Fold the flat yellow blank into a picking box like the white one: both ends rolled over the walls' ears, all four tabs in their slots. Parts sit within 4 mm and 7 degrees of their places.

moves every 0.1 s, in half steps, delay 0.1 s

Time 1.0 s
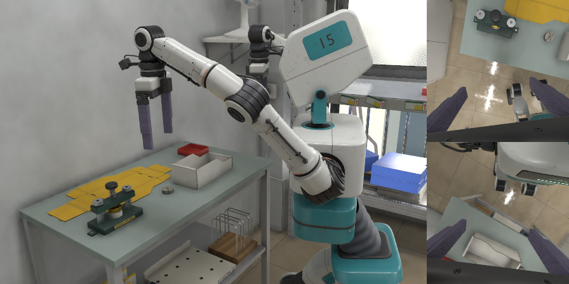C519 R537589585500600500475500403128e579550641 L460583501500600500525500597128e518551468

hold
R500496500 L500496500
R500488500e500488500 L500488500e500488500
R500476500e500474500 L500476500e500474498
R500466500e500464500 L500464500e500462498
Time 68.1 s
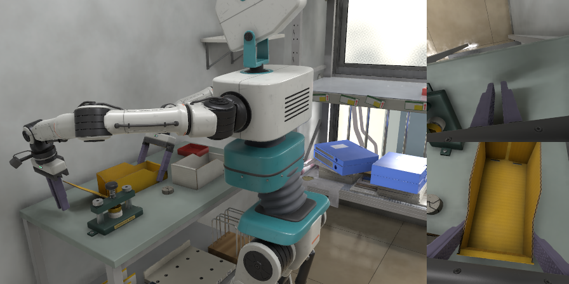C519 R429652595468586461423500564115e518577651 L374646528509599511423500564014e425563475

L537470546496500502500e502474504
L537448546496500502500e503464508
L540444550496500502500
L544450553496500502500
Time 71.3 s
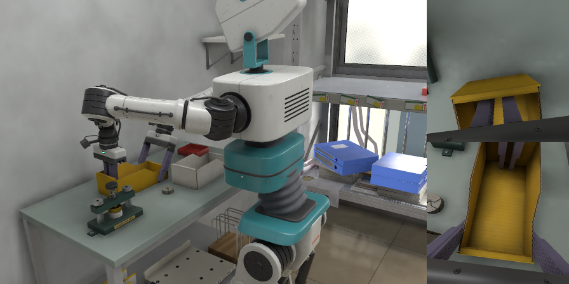C519 R430652595467585460423500564115e519578652 L403653563496600495424500564014e423556499

Re500488502
hold
hold
hold
R505512509 L493500491494498505540
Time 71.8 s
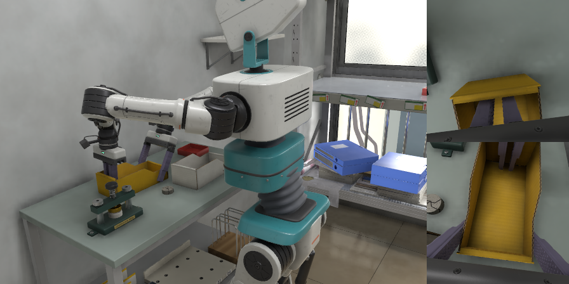C519 R430652595466585460423500564115e519577652 L403653563496600496424500565014e423556499

R498516504 L498498498494498505540
R498516502 L498484502501500508540
L497468506508502513540
L494460505514502521529
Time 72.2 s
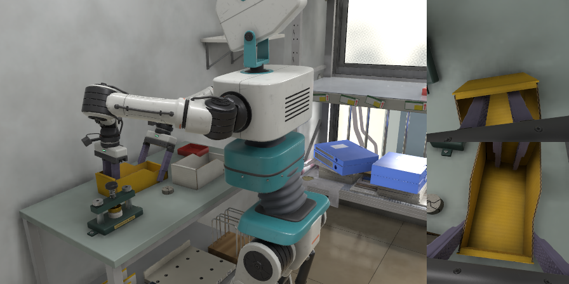C519 R430652595467586460423500564115e518577651 L403651563492600496423496564043e423555499

L493458505519502524500
L491460505521502524500
L491462507521504526500
R502516504 L491468507521504528500e504510447
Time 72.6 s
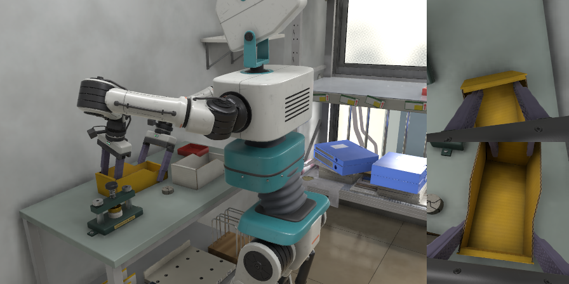C519 R430652595467586460423500564115e518577651 L401641564473596511428472563062e425549489

L489474507523502526500e504518449
L487484506521496526500
R505516506 L484490504517490524500
R505516507 L484496500510480513500
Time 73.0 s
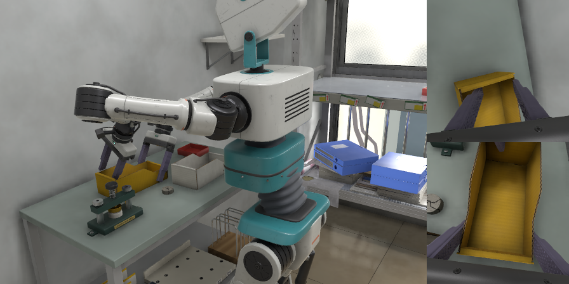C519 R430652595467586460423500564115e518577651 L399636566454585526435448556062e426551479

R507516509 L483502494502470504500
R510514513 L483508492500478502500
R512514515 L487516489498490500500
R512512515 L488528487
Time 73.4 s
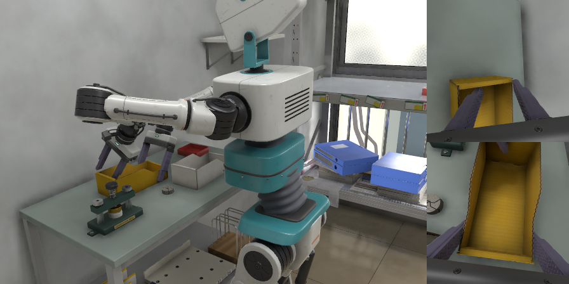C519 R430652595467585460423500564115e518577651 L398636566448582522429444543061e425553481

R512510515 L492538485
R510508513 L492540485494498503500
L496546482
R507508511 L496546482
